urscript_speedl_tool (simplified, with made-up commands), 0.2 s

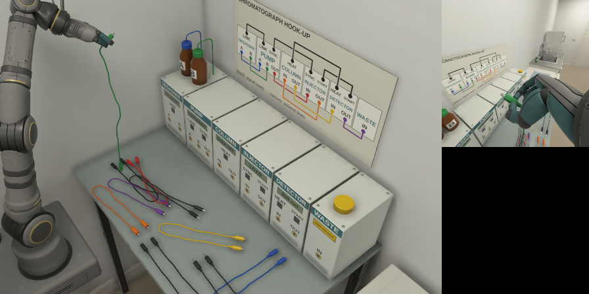R -305 622 1074, 48 71 52, 74 0 -67, 1, tips 14 29 90, 15 48 92, 6 38 52. Base. Camera 1163, -1 68 73, 100 1 0

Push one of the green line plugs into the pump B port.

speedl(in_tool([0.000, 0.000, 0.000, 0.00, 0.00, 0.00]), a=5)
rq_move(255)
set_thumb([0.000, 0.000, 0.000])
set_index([0.000, 0.000, 0.000])
set_middle([0.000, 0.000, 0.000])
set_base([0.000, 0.000, 0.00])
